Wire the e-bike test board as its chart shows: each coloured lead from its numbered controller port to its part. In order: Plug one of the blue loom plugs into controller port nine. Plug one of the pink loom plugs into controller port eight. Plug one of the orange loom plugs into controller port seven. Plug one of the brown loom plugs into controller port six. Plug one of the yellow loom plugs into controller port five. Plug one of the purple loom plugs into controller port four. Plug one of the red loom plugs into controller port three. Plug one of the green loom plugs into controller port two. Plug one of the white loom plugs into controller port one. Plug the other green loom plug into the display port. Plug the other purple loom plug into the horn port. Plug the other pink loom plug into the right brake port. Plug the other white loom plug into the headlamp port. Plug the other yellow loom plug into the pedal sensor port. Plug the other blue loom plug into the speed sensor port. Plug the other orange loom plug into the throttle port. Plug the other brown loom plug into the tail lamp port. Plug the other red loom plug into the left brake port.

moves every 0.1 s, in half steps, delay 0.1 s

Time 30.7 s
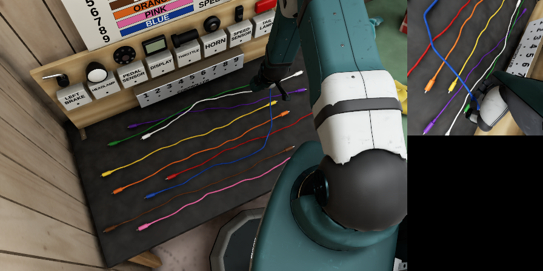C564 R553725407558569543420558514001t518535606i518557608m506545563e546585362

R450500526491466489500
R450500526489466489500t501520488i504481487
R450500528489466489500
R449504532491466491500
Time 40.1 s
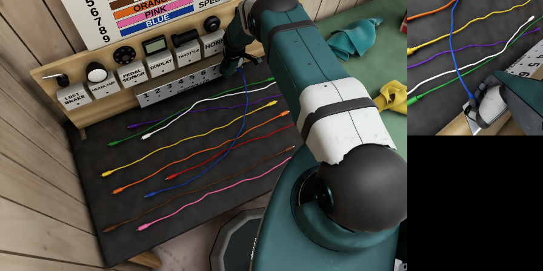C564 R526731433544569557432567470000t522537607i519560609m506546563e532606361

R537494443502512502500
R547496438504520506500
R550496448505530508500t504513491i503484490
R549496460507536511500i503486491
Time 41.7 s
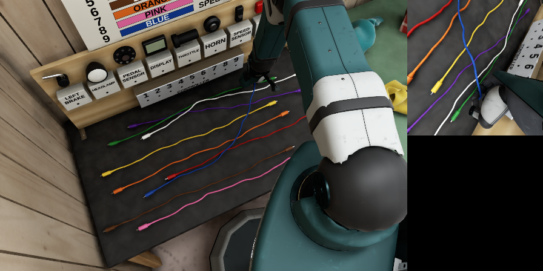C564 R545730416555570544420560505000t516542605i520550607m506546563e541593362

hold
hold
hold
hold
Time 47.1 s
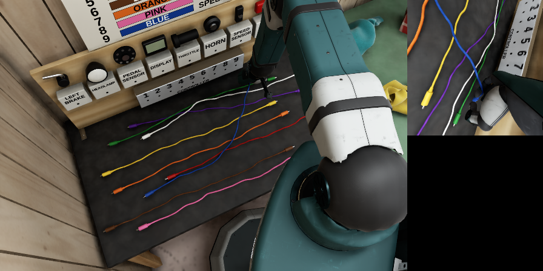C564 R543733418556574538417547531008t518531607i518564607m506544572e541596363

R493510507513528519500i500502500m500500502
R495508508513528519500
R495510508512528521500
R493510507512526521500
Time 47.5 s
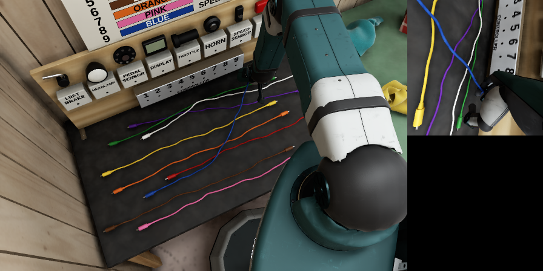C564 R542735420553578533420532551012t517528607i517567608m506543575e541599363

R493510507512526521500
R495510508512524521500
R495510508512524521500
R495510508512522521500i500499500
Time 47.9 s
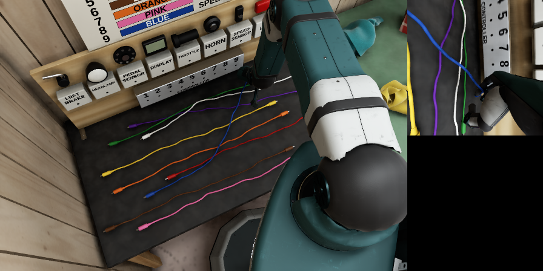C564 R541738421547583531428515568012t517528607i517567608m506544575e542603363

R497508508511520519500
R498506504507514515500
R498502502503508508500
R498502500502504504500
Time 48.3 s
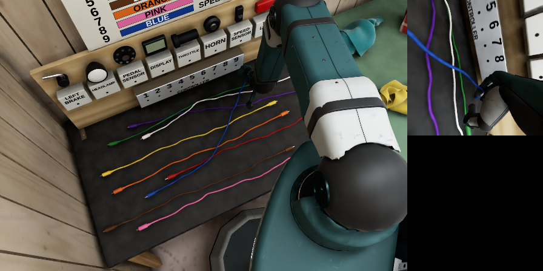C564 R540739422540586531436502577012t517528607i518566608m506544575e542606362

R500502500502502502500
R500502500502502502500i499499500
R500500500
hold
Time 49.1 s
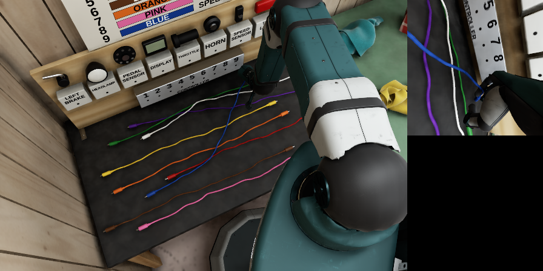C564 R540739423539587531437500578012t517528607i517566608m506543575e542607362

hold
hold
R500500500500502502500t500499500i500501500
R498498502497508508500t498488502i497514500
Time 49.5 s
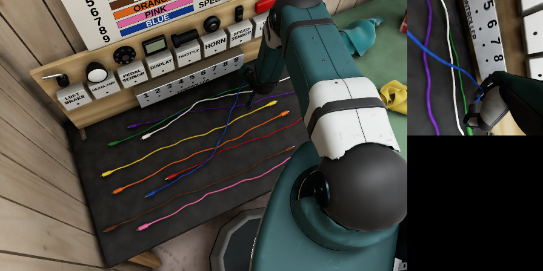C564 R540739423539587531438500578012t517528607i517566608m506543575e542607362

R496498504497516516500t498484510i496528514
R494496506494522522500t498477516i497541514
R493496507494526526500t500477515i500526512
R493496507494528526500t502483508i502506503
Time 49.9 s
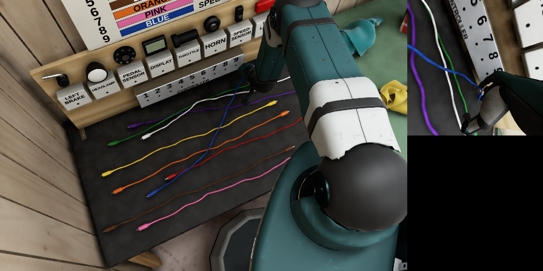C564 R539739423532592524448496585049t516508620i513602623m506544575e543606362

R495496508494526526500t500492502i502492502
R496496506494526524500t499498500
R494498506496526526500t498499500
R494498506496528526500
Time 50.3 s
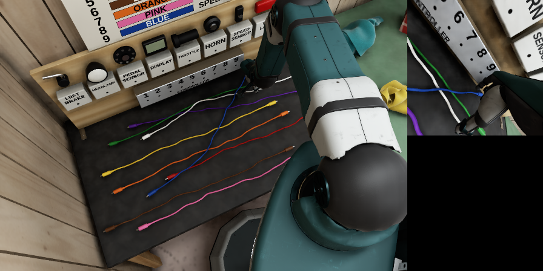C564 R537739424518597515467492594060t516496624i515598625m506544575e543606363

R494498506494528524500
R496496506494528524500
R496498506494528524500
R494498506494528524500
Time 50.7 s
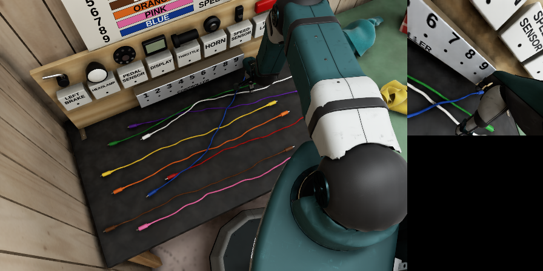C564 R536738425503600509488491599061t515495624i515598625m506544575e543605363

R494498506494528524500
R494498504494528524500
R496498504496528524500
R496500504496528524500
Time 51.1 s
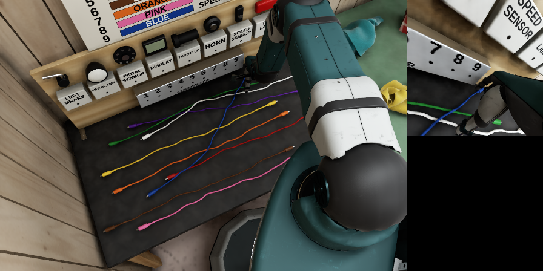C564 R534738426487599506510495599061t515495624i515598625m506544575e544606363

R494500504494528524500
R494500504494528522500
R494498506494528522500
R496498504494528522500
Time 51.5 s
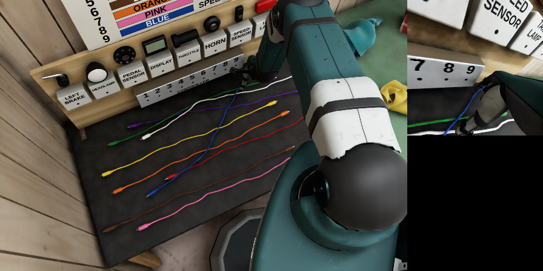C564 R532738427472596507530502595061t515495624i515598625m506544575e544606363

R496500502496524520500
R496500502497518514500
R498500502497510508500
R500500500500506504500
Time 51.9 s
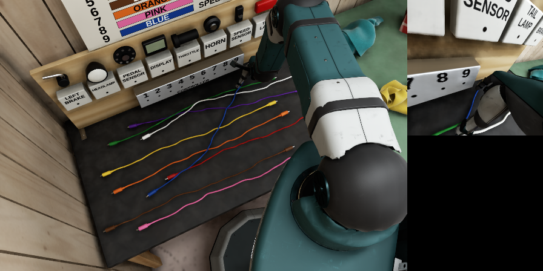C564 R530738427462592509543509590061t515495624i515598625m506544575e544606363

R500500500500504504500
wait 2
R500500500500500500500
hold
R500502500
R500514500
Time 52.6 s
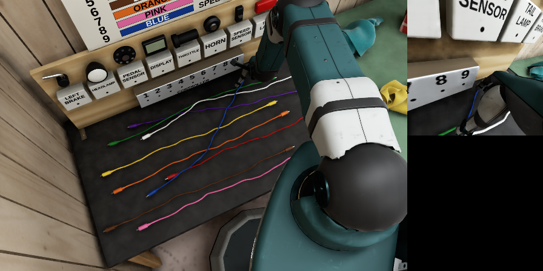C564 R530738428460591510546510588061t515495624i515598625m506544575e544606362

R500528498
R505532492500502500500
R509526487
R516514475500504500500
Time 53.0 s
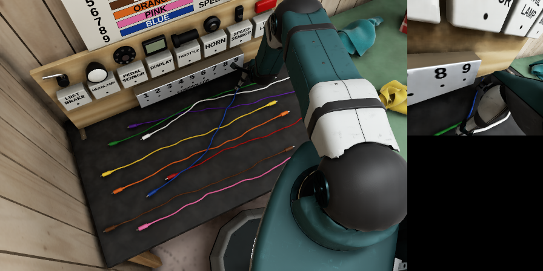C564 R530742427460591510546511588061t515495624i515598625m506544575e544611362

R521506464500504500500
R523506458498504500500i497498501
R521502460498504500500t500506500i497490501
R516486471498500496500t501510497i498484494
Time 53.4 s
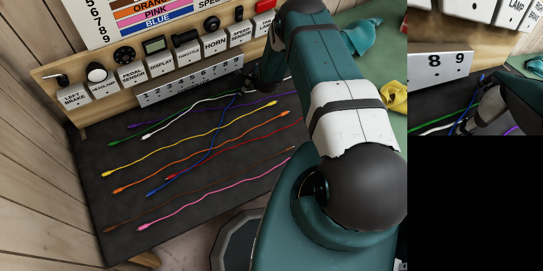C564 R534743421460591512548509587062t515495624i517601625m506544575e546610362

R511472487499492492500t500511493i498486494
R506472500501482486500t500511487i500488485
R506486504504476480500t500511485i501490487
R506496506504472476500t501513488i501490490
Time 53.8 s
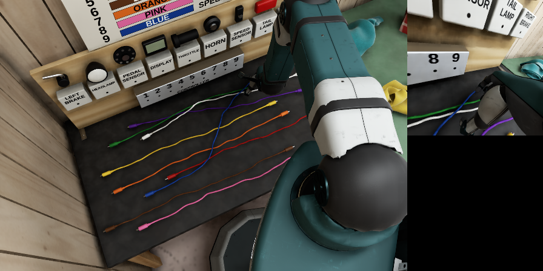C564 R537740418463592511545508589043t515506620i515585620m506544575e547605363

R507498509504470476500t501513493i501490495
R507498507504470476500t501510497i501491499
R506500506504472476500t501503499i501495499
R506500506504472476500i500496500
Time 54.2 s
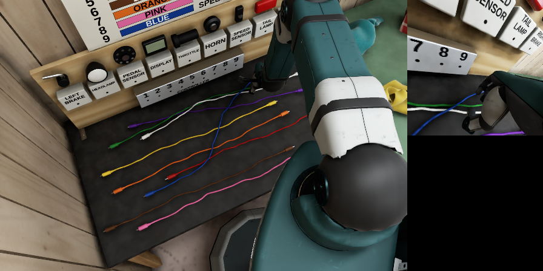C564 R539739419479598507524498597019t516523606i517570608m506544575e547604363

R506500506504472476500t500499500i500498500
R507500507504472476500t500501500
R508500505504472476500t500504500i500499500
R506500504504472476500t500503500
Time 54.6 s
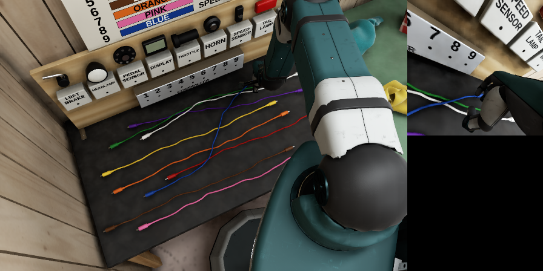C564 R541739421495600507503493600017t517523606i517567608m506544575e547604363

R506500504504472476500t500502499i501496499m500500499
R506502504504472476500t500502500i500499500
R508502505504472476500t500502499i500497499
R508500505504472474500t500501501i499502501
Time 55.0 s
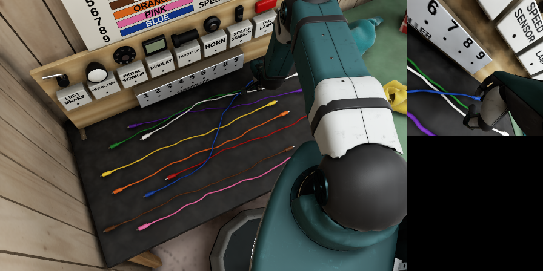C564 R543739422509599510484492598013t517526606i518565607m506544574e547605363

R508500505504472474500m500500501
R506500504506474476500
R506502504506474476500
R506502504504474476500
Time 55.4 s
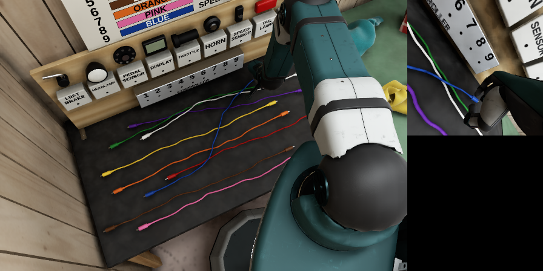C564 R545739423526595517461494592012t517528607i517566608m506543574e547606363

R506502504504476478500
R506500502503484484500
R504500500501490490500
R502500500
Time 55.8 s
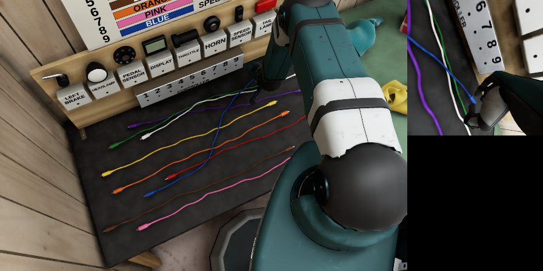C564 R547739424537590525447498584012t517528607i517566608m506544575e547607363

R500500500500496498500
R500500500500498498500
hold
hold
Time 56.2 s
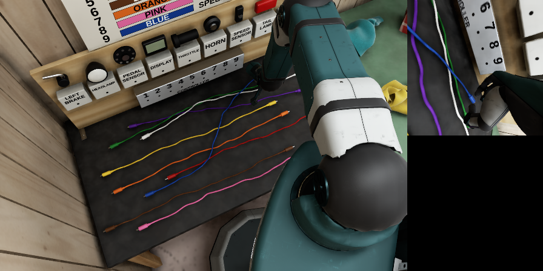C564 R547739424539588526444500583012t517528607i517566608m506543575e547607363

R507500519502500500500
R513500537502500498500
R515500537
R512500529502500498500
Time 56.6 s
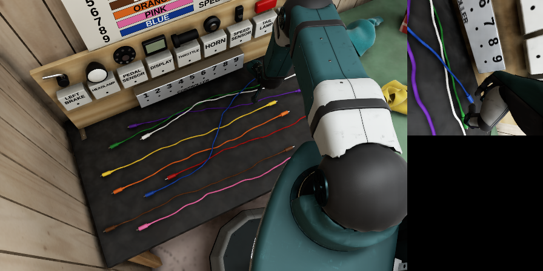C564 R548739427539588527444500583012t517528607i517566608m506544575e548608363

R507500515
hold
hold
hold
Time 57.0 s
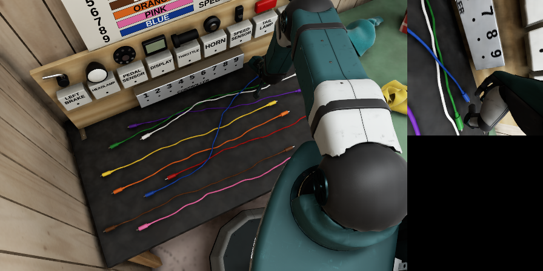C564 R550739432540587527444500583012t517528607i517566608m506544575e548610362

R491510509t500502499i500498499m500500499
R485520517498498500500t501504498i501496498m500500498
R484526519498498500500t500502499i500498499m500500499
R487526515t501503499i501497499m500500498
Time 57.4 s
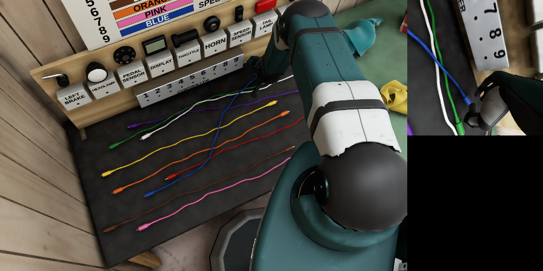C564 R548742434540588527443500582009t517530606i518564607m507544573e548613362

R491524507t500499501i500501501m500500501
R496518502
R496512500
R496506502
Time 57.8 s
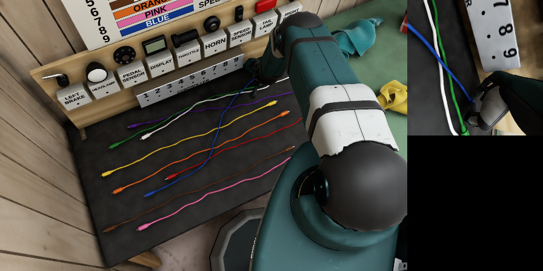C564 R547747435540588527443500582009t517530606i518564608m507543574e547619361

R498508502500500500500
R500508500
R500508500
hold
